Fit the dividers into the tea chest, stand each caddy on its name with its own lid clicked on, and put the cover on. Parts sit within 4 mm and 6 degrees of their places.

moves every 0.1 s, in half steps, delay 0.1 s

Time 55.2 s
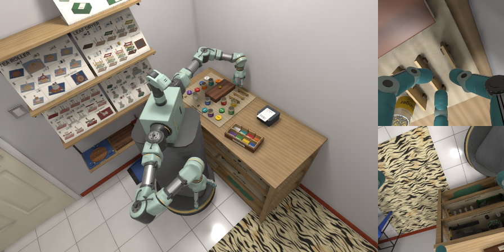C549 R474760365500600500521500598143t500418647i571541647m429541647e416723331 L561798604500600500575500566025t500521646i518490646m482490647e491721607

L510574506
L501568503
L499558502
L497538501
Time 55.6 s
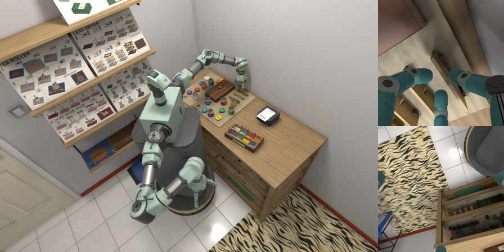C549 R474760365500600500521500598143t500418647i571541647m429541647e416723331 L563809605500600500575500566025t500521646i518490646m482490647e496725604

hold
hold
hold
hold
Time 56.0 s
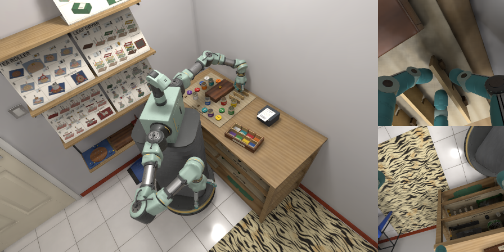C549 R474760365500600500521500598143t500418647i571541647m429541647e416723331 L563813605500600500575500566025t500521646i518490646m482490647e497727603

Lt500497500i497502500m504502500
Lt500496500i496502500
Lm505503500
Lt500496500i496502500m505503500
Lt500496500i496502500m505503500
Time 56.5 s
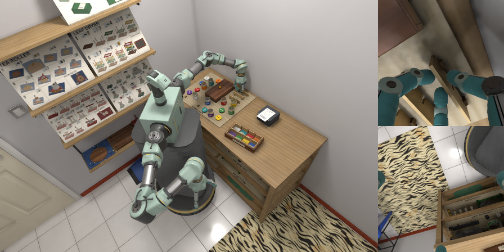C549 R474760365500600500521500598143t500418647i571541647m429541647e416723331 L563813605500600500575500566017t500517646i514491646m486492647e497727603

Lt500496500i496502500m505503499
Lt500496500i496503500m505503499
Lt500498500i496503500m505503500
Lt500501500i496503500m499500500
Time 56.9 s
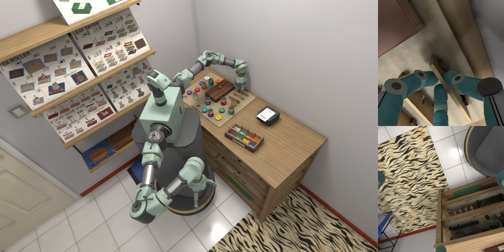C549 R474760365500600500521500598143t500418647i571541647m429541647e416723331 L563813605500600500575500566008t500513647i510494647m491494647e497727603

Li495503500m499500500
Li495503500
Lt500496499i496503498m505503498
Lt500490495i490506492m512507493
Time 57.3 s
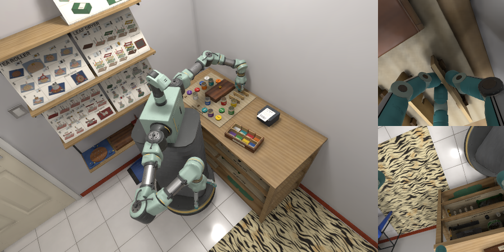C549 R474760365500600500521500598143t500418647i571541647m429541647e416723331 L563813605500600500575500566006t500515647i506496648m491495647e497727603

Lt500485492i484510487m518511488
L498494499t500485492i483511486m518511487
L499472497i484510488
L497448492500504500500
